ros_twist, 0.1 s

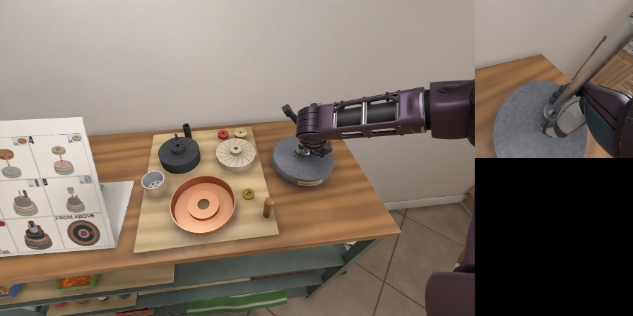R 543 -258 62, 24 20 -95, 34 -93 -11, 40, tips 12 13 104, 20 65 105, 5 67 104, -8 34 52, -18 33 48. Base. Camera 128 -11 528, 66 -8 -75, -13 -99 0

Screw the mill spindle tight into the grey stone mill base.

twist: {linear: {x: -0.001, y: -0.012, z: 0.004}, angular: {x: 0.00, y: 0.01, z: 1.83}}
gripper: {position: 0.042}
thumb: {thumb_x: 0.000, thumb_y: 0.000, thumb_z: 0.000}
index: {index_x: 0.000, index_y: 0.000, index_z: 0.000}
middle: {middle_x: 0.000, middle_y: 0.000, middle_z: 0.000}
ring: {ring_x: 0.000, ring_y: 0.000, ring_z: 0.000}
little: {little_x: 0.000, little_y: 0.000, little_z: 0.000}
cmd_vel: {linear: {x: 0.000, y: 0.000}, angular: {z: 0.00}}
